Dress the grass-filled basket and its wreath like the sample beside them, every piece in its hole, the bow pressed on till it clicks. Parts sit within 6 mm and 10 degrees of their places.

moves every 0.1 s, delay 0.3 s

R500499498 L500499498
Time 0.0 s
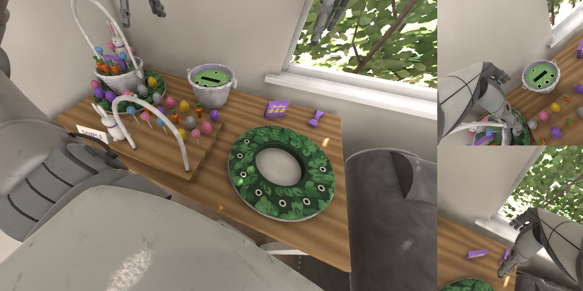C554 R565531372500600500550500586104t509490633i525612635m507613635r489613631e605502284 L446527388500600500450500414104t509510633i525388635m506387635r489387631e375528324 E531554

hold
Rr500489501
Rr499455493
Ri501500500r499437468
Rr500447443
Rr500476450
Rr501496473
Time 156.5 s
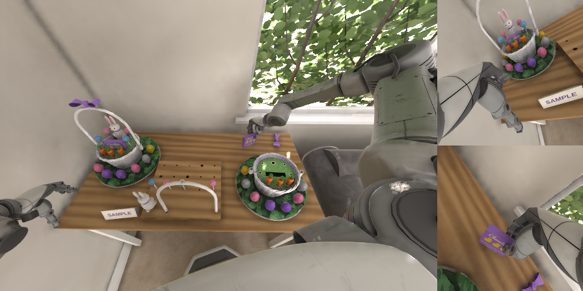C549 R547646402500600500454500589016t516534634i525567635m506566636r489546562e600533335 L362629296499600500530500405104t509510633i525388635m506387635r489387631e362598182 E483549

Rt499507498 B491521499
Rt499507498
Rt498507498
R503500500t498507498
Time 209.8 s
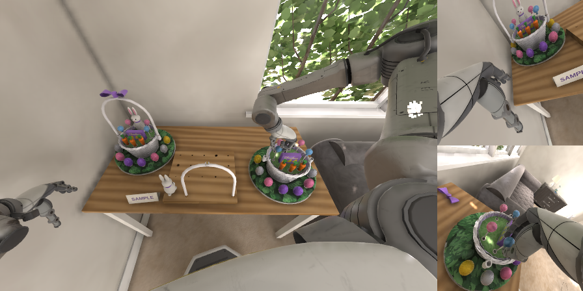C549 R566621358503600499600497495023t515530634i526568635m507569636r490544566e603523337 L363630297500600500530500405104t509510633i525388635m506387635r489387631e366598186 E483549

R502508499
R504510498501500503500
R506508497503500505500
R505505497502500505500
hold
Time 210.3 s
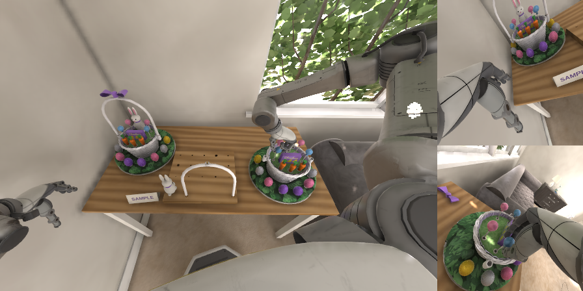C549 R566624358502600499600498495023t515530634i526568635m507569636r490544566e603524337 L363630297500600500530500405104t509510633i525388635m506387635r489387631e366598186 E483549

hold
hold
R501500499t500502500m500497499
Rt500501500m500499500
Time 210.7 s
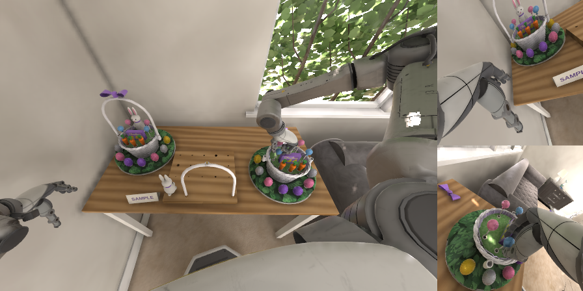C548 R567625357497600502600503495023t515530634i526568635m507569636r490544566e606525335 L363629297500600500530500405104t509510633i525388635m506387635r489387631e365598186 E483549

Rt500499500i500501500m500501500
hold
R500496499t500499500i500502500m500501500
R500490499t500499500i500502500m500501500
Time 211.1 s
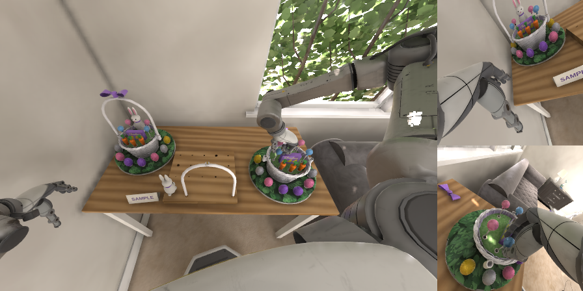C549 R567626357497600501600503495024t515529634i526568635m507570636r490544566e606525335 L363630297500600500530500405104t509510633i525388635m506387635r489387631e366598186 E483549

R500485499t500497500i500504500m500503500
R498483499500499500500t499494500i500508500m500508500r500500502
R484479501500494500500t499491500i500511500m500510500r500500503
R467475503500488500500t498489500i500512500m500511500r500500504e476488512
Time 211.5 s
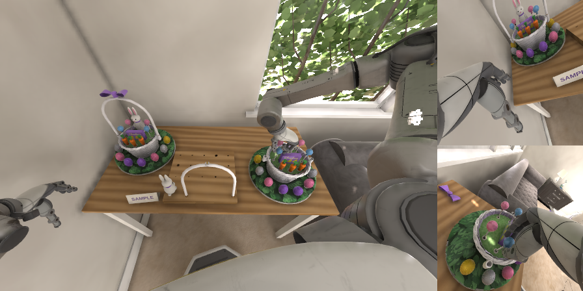C549 R567623357497600502600503495027t515528634i526570635m507571636r490544566e607524334 L363630297500600500530500405104t509510633i525388635m506387635r489387631e366598186 E483549

R450476503500481499500t498489500i500511500m500511500e465485519
R440480502500475499500t499493500
R438485500500470500500t500497500i500504500r500500501
R440488498500468500500
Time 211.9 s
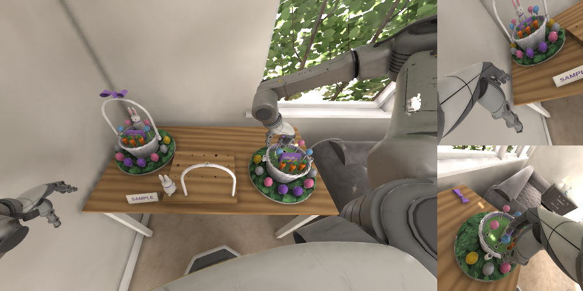C549 R558614358497600501600503507050t513517634i526583635m507583636r490544570e604520335 L363629297500600500530500405104t509510633i525388635m506387635r489387631e365598186 E483549

R444489495500468500500
R447491494500468500500
R449492493500467501500e465490507
R451494493500467501500
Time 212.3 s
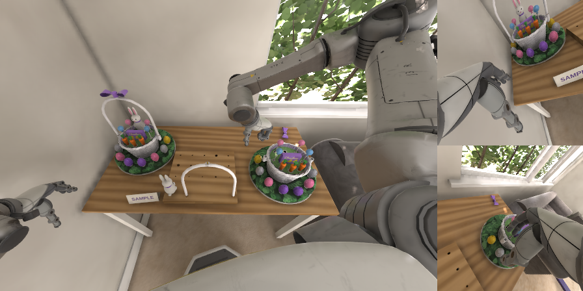C549 R533608358498600500588502548060t512513634i526588635m507589636r490544571e587515343 L363630297500600500530500405104t509510633i525388635m506387635r489387631e366598186 E483549

R452494491500467501500
R453495490501468501500
R454496489501468501500
R454497488500468500500
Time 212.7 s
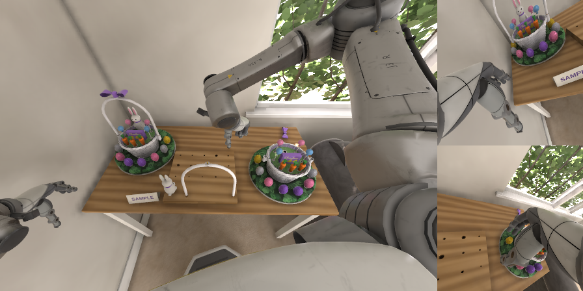C549 R512606355499600499557502582060t512513634i526588635m507589636r490544571e572512347 L363630297500600500530500405104t509510633i525388635m506387635r489387631e366598186 E483549

R454498486500467500500
R453499485500467501500e477497500
R453501483500468501500
R453502482500468501500
